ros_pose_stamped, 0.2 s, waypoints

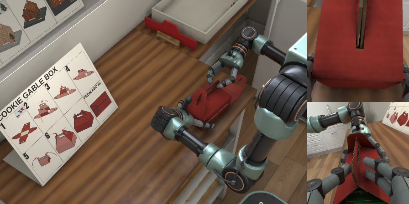R 421 -1 994, -9 96 -28, 98 4 -17, 19, tips 0 -19 145, 12 17 146, -12 17 146. L 418 110 912, -1 -79 -62, -100 1 0, 126, tips 0 75 145, 12 -74 147, -12 -74 146. Base. Camera -205 1026 2280, 44 -48 -76, -74 -67 0
right_pose: {position: {x: 0.4213, y: -0.0006, z: 0.9936}, orientation: {x: -0.588, y: -0.540, z: -0.363, w: 0.480}}
right_gripper: {position: 0.0188}
right_thumb: {thumb_x: 0.0000, thumb_y: -0.0189, thumb_z: 0.1452}
right_index: {index_x: 0.0115, index_y: 0.0165, index_z: 0.1462}
right_middle: {middle_x: -0.0115, middle_y: 0.0174, middle_z: 0.1465}
left_pose: {position: {x: 0.4183, y: 0.1101, z: 0.9119}, orientation: {x: 0.630, y: -0.641, z: 0.309, w: 0.311}}
left_gripper: {position: 0.1261}
left_thumb: {thumb_x: 0.0000, thumb_y: 0.0752, thumb_z: 0.1451}
left_index: {index_x: 0.0115, index_y: -0.0745, index_z: 0.1469}
left_middle: {middle_x: -0.0115, middle_y: -0.0736, middle_z: 0.1464}
base: {forward: 0.0000, left: 0.0000, turn_left: 0.000}

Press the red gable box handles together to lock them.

right_pose: {position: {x: 0.4213, y: -0.0003, z: 0.9935}, orientation: {x: -0.588, y: -0.541, z: -0.364, w: 0.479}}
right_gripper: {position: 0.0193}
right_thumb: {thumb_x: 0.0000, thumb_y: -0.0196, thumb_z: 0.1452}
right_index: {index_x: 0.0115, index_y: 0.0178, index_z: 0.1468}
right_middle: {middle_x: -0.0115, middle_y: 0.0182, middle_z: 0.1466}
left_pose: {position: {x: 0.4182, y: 0.1104, z: 0.9117}, orientation: {x: 0.633, y: -0.641, z: 0.305, w: 0.309}}
left_gripper: {position: 0.1218}
left_thumb: {thumb_x: 0.0000, thumb_y: 0.0652, thumb_z: 0.1451}
left_index: {index_x: 0.0115, index_y: -0.0743, index_z: 0.1470}
left_middle: {middle_x: -0.0115, middle_y: -0.0641, middle_z: 0.1464}
base: {forward: 0.0002, left: 0.0002, turn_left: -0.001}
